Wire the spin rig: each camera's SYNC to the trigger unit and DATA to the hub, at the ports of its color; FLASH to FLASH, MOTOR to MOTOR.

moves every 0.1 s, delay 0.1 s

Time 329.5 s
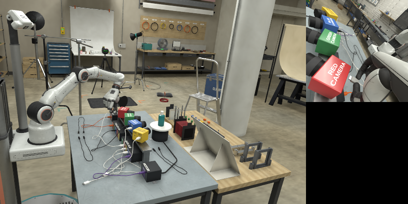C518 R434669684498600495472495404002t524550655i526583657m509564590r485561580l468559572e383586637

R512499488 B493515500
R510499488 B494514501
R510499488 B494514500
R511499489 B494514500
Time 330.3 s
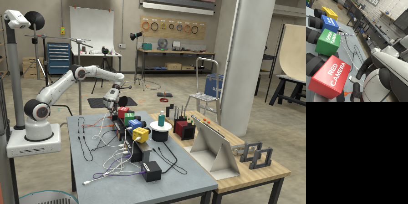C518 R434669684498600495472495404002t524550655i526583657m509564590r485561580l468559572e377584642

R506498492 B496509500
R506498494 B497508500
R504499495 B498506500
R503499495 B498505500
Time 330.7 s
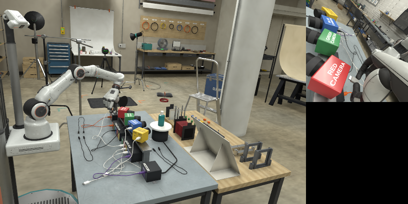C518 R434669685498600495472494404002t524550655i526583657m509564590r485561580l468559572e376584643

R502499496
hold
hold
R503499498501499500500
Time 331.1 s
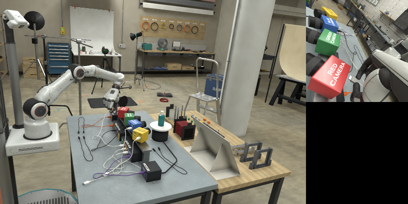C518 R434669684498600495472494404002t524550655i526583657m509564590r485561580l468559572e375583644

R505499498502498500500
R506499498502498501500
R506499498t506525487m500500499r500501499
R504499498
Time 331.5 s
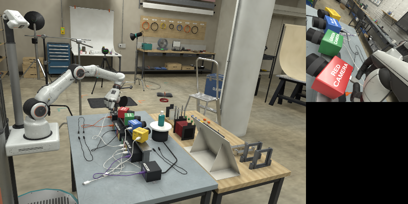C518 R437669684497600497474496403002t524550655i526583657m509564590r485561580l468559572e376584643

hold
hold
hold
hold
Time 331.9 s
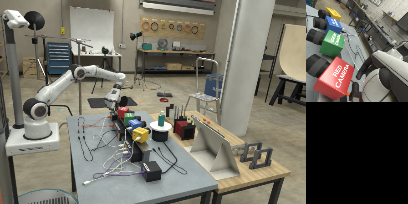C518 R437669684497600497474496403002t527550655i526582656m509564589r485561579l468559572e376584643

R501499498
R503499498
R504499498
R505499498
R507499498
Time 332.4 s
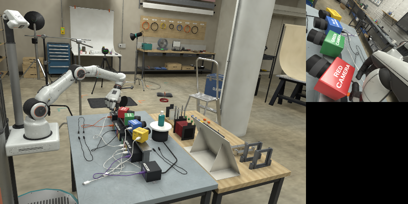C518 R438669684497600497474496403002t527550655i526582656m509564589r485561579l468559572e377585643

R509499497
hold
hold
R505499497
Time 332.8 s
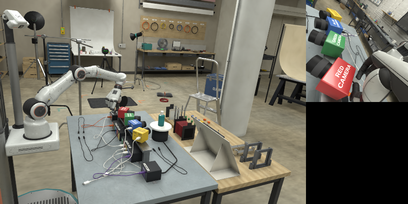C518 R439669684497600497474496404002t526550655i526582656m509564589r485561579l468559572e378586643

R503499497499500500500
hold
hold
R504500497t503526486
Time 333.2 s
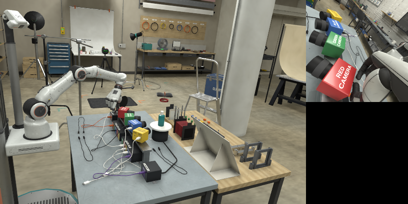C518 R439669684497600496474496404002t525550655i526582657m509564589r485561579l468559572e378586644

R507499497
R509499496499500500500
R511500496498500500500
R510500497
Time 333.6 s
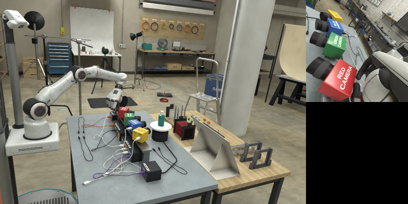C518 R441669683497600495474495404002t522550655i525582657m509564589r485561579l468559572e379588644

R508500498
Rt507525486i506474482
Rt506525485i505475484
hold
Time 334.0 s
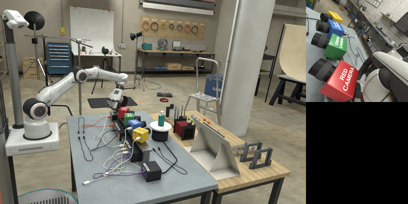C518 R442669683497600494473494404001t521551655i525583657m509564589r485561579l468559572e380589645

hold
R503499498
R500499498
hold
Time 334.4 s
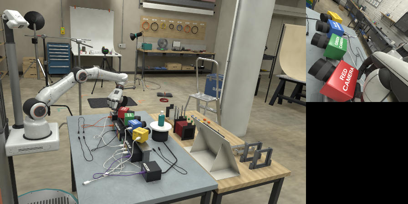C518 R442669683497600494473494404001t522551655i527583657m509564589r485561579l468559572e379589644

hold
R501499498499499501500t504519490i502480489
Rt501507497i500493497
Rt500499500i501500500
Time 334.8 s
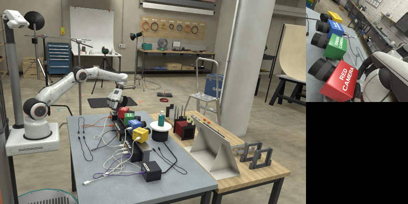C518 R442669683497600494474493404001t521551655i525583657m509564589r485561579l468559572e380589645

Ri501501500
Rt501498500i501502500
Rt501497500i500502500
Rt501494500i500506499m500499503r500499502l500499502
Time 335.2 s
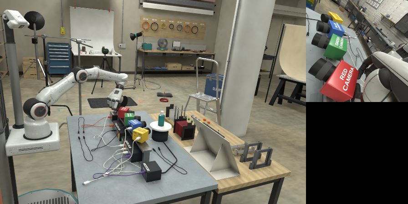C518 R442669683497600494474493404004t522549655i527585658m509564589r485561579l468559572e380589645

Rt501492500i498508499m500499508
R499499499t501494500i498506499m500499508r500497508l501497507
Rt501497500i498502500m500500509r500498505l501499504
Rt501500500m500500508r501496506l502498508
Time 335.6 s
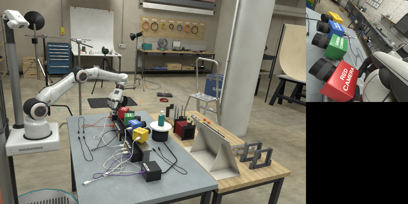C518 R442669683496600493474493404015t523542655i525592657m509563597r486559585l469557577e380589645

Ri500499500m500499507r500499507l501499506
hold
Rr500501505
R499498499m500500501l501500501
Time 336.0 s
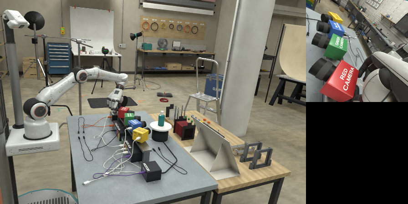C518 R442669683496600493474493404014t524542655i525592657m509562604r486557592l469555584e380589645

R498491499r500500501
R495484500
R487478501
R480476502
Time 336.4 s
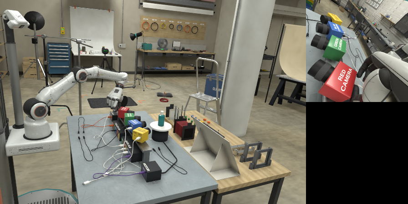C518 R440664684497600494474493404014t524542655i525592657m509562605r486557594l470555584e378586644

R479479502
R484485500500500500500
R491492499
hold
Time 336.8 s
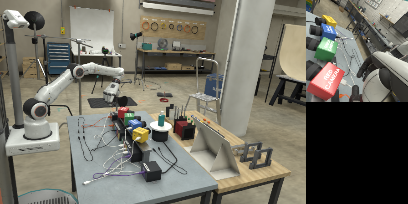C518 R433656685497600494474494404013t524542655i525592657m509562605r486557594l470555584e373581643

hold
hold
R500502486t500502500i500497500
R501504473501499500500t501502499i500497499
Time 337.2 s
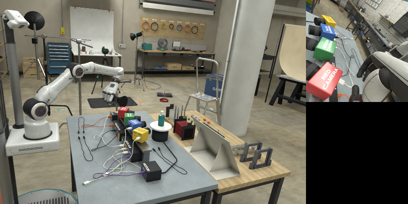C518 R432657685497600494474493404013t524542655i525592657m509562605r486557594l470555584e373580642

R502506460t502511496i502490496m500500497r500500497l500500498
R502508452501499500500t500503500i500498500m500500501r499500500l500500501
R503510447500498500500t501506498i501493498m500500499r500500498l500500499
R503509446500498499500t499496502i499503502m500500502r500500502l500500501
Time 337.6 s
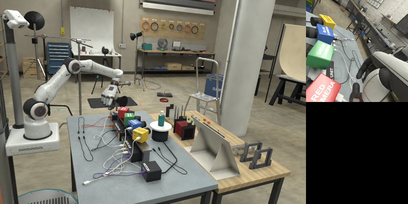C518 R433661667497600495476495403004t525549653i526586655m509561604r486557593l470555584e369568630

R503509447500498500500
R503509446500498500500t499497502
R503510446500498500500
R503509445499498500500
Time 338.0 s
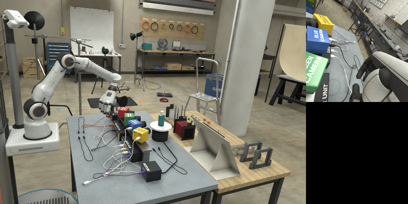C518 R434665644498600497479496402007t524546655i525587656m509561605r486557594l469555584e365559617

R503509446499498500500
R503509447499498499500
R503510446499498499500
R503510445
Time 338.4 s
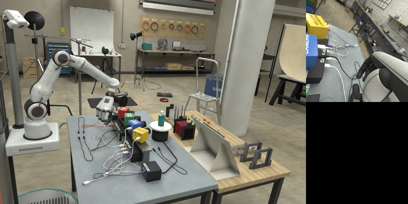C518 R434670621499600497482497402007t524546655i525588656m509561605r486557594l469555584e361554607

R503509447499498500500
R504509446500498500500
R504509447500498499500
R504510446499498499500
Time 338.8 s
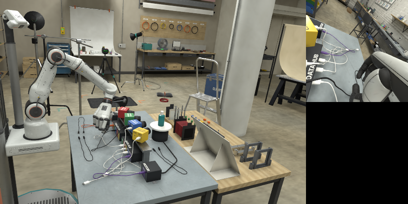C518 R435675598498600499485499401007t524546655i525588656m509561605r486557594l469555584e358551599

R503510446499498499500
R503510447499498499500
R504509447
R504509446499498499500
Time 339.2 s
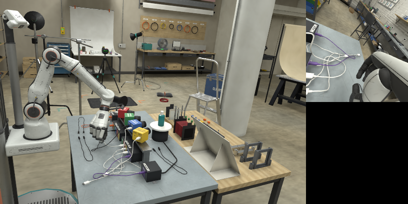C518 R435680575499600500488500401007t524546655i525588657m509561605r486557594l469555584e357551593

R504510446499498500500
R504509447498498499500
R504510446498498499500
R503510446499498499500
